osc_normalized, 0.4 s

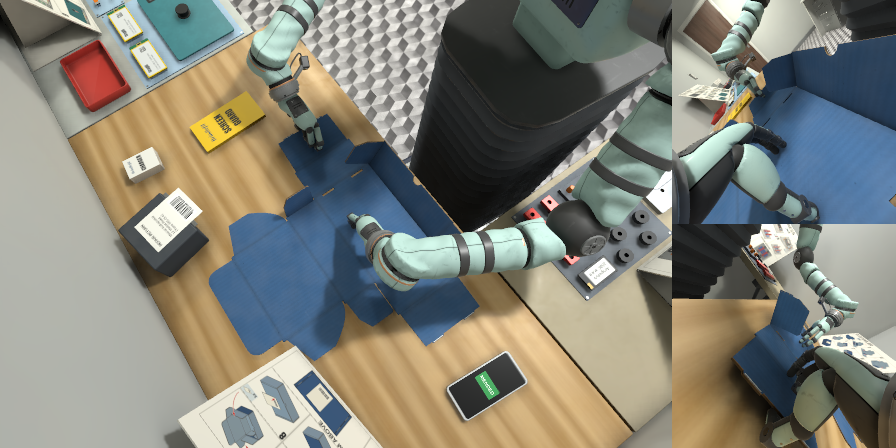R 475 -114 4, 8 23 -97, -10 97 22, 30, tips 13 10 91, 13 69 91, 5 37 62. L 475 152 13, 1 -1 -100, -9 100 -1, 75, tips 13 5 104, 18 -82 106, 3 -82 104. Base. Camera 616 355 841, -11 -30 -95, -88 48 -5

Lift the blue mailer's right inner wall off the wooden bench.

[-0.005, 0.031, 0.026, 0.058, 0.008, 0.000, 0.27, 0.000, 0.000, 0.000, 0.000, 0.000, 0.000, 0.000, 0.000, 0.000, 0.000, 0.000, 0.000, 0.000, 0.000, 0.000, -0.83, 0.000, 0.000, 0.000, 0.000, 0.000, 0.000, 0.000, 0.000, 0.000, 0.000, 0.000, 0.000]
